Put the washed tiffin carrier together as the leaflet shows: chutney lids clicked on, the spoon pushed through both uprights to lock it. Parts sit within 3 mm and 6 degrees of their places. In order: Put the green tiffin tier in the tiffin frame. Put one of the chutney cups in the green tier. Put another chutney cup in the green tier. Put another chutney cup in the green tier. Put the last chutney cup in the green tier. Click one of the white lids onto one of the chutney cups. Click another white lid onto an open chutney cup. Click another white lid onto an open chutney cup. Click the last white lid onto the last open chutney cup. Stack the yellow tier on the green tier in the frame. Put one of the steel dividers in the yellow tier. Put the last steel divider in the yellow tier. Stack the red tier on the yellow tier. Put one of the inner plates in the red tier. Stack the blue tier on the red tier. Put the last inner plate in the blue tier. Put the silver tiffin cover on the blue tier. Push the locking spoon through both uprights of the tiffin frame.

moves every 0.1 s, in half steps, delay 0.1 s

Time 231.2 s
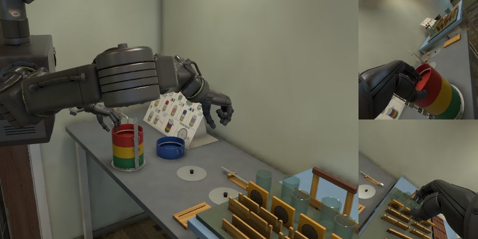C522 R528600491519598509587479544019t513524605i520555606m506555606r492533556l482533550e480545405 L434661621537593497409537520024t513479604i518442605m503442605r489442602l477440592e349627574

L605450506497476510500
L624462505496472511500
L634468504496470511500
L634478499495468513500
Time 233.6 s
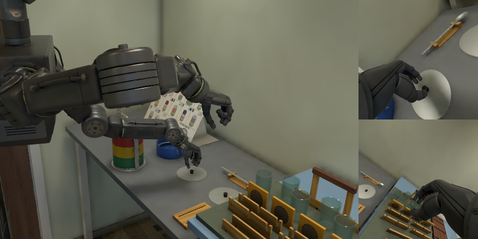C522 R528600490519598509587479544019t513524605i520555606m506555606r492533556l482533550e479545404 L517694602500600500417500444024t513479604i518442605m503442605r489442602l477440592e427633570

L498542508
L497536505
L497522501
L496510500
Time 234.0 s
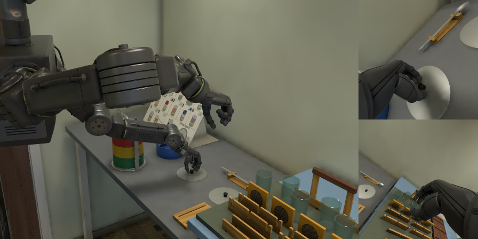C522 R528600490519598509587479544019t513524605i520555606m506555606r492533556l482533550e480545404 L517701604500600500417500444026t513480604i518441605m503441605r489441602l477440592e430631570

hold
hold
hold
Lt500498500i500503500m500502500r500503500l500503500
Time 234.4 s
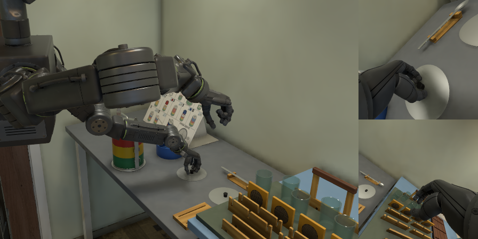C522 R528600490519598509587479544019t513524605i520555606m506555606r492533556l482533550e479545404 L517702604500600500417500444026t513480604i518441605m503441605r489441602l477440592e430631569

Lt500496500i500505500m500505500r500505500l500505500
Lr500505500l500505500
Lt500496500i500506500m500505500r500505500l500505500
Lt500497500i500506500m500505500r500505500l500505500
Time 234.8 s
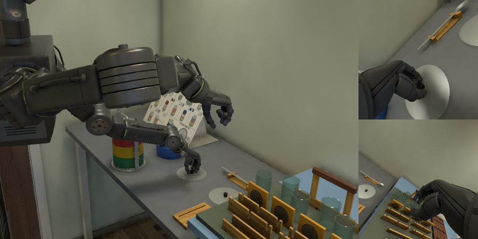C522 R528600490519598509587479544019t513524605i520555606m506555606r492533556l482533550e480545404 L517702604500600500417500444019t513477604i518445605m503446605r489446602l477444592e430631569

Lt500497500i500506500m500505500r500505500l500505500
Lt500496500i500506500m500505500r500505500l500505500
Li500506500m500505500r500505500l500505500
Lt500501500i500507499m500505500r500505500l500505500
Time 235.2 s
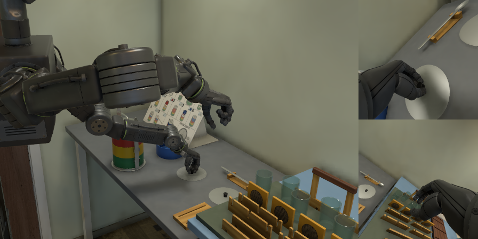C522 R528600490519598509587479544019t513524605i520555606m506555606r492533556l482533550e479545404 L517702604500600501417500444011t513474605i518450606m503451605r489452602l476450592e430631570

Lt500497499i500504498m500501499r500505500l501505500
Lt501489497i500506498m500501499
Lt501481494i499507497m500502498
L497496501t502480493i499508497
